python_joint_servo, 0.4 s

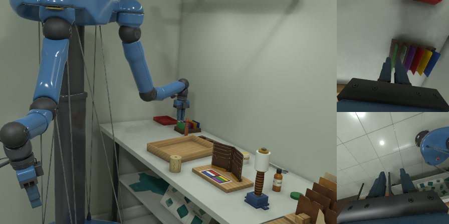R joints 48 33 65 13 -105 -108, 461 -573 908, 8 23 -97, -88 47 4, 38. L joints 88 19 81 0 -101 -109, 101 689 870, 0 -1 -100, 36 93 -1, 14. Torso joints 737. Base. Camera 1382 -1146 1464, -58 78 -24, 79 61 6
right.servo_j([0.846, 0.576, 1.133, 0.221, -1.828, -1.879])
right.gripper.move(0.038)
left.servo_j([1.528, 0.340, 1.416, 0.003, -1.763, -1.897])
left.gripper.move(0.014)
torso.move(0.737)
base.move(0.000, 0.000, 0.000)

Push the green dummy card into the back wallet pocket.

right.servo_j([0.845, 0.574, 1.135, 0.220, -1.829, -1.878])
left.servo_j([1.525, 0.341, 1.394, 0.001, -1.739, -1.894])
